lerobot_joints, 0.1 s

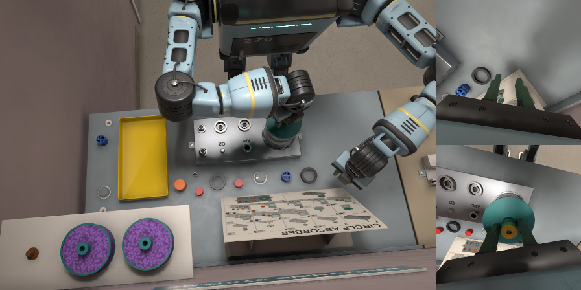R joints 122 13 -95 112 99 -84 -107, 361 10 175, 1 0 -100, -42 91 0, 40. L joints 116 33 -106 88 -85 77 4, 541 184 91, 0 0 -100, 77 64 0, 31. Torso joints 458. Base. Camera 736 -205 1133, -31 0 -95, 7 100 -2
{"right_j1.pos": 121.5, "right_j2.pos": 13.0, "right_j3.pos": -94.6, "right_j4.pos": 111.6, "right_j5.pos": 99.2, "right_j6.pos": -84.1, "right_j7.pos": -107.1, "right_grip.pos": 36, "left_j1.pos": 115.6, "left_j2.pos": 32.8, "left_j3.pos": -106.3, "left_j4.pos": 88.0, "left_j5.pos": -84.8, "left_j6.pos": 77.2, "left_j7.pos": 3.9, "left_grip.pos": 28, "t1.pos": 458.2, "forward.pos": 0.0, "left.pos": 0.0, "turn_left.pos": 0.0}

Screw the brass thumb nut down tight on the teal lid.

{"right_j1.pos": 121.5, "right_j2.pos": 13.1, "right_j3.pos": -94.5, "right_j4.pos": 111.6, "right_j5.pos": 99.2, "right_j6.pos": -84.1, "right_j7.pos": -107.1, "right_grip.pos": 42, "left_j1.pos": 115.6, "left_j2.pos": 32.8, "left_j3.pos": -106.3, "left_j4.pos": 88.0, "left_j5.pos": -84.8, "left_j6.pos": 77.2, "left_j7.pos": 3.9, "left_grip.pos": 28, "t1.pos": 458.2, "forward.pos": -0.2, "left.pos": 0.0, "turn_left.pos": 0.0}
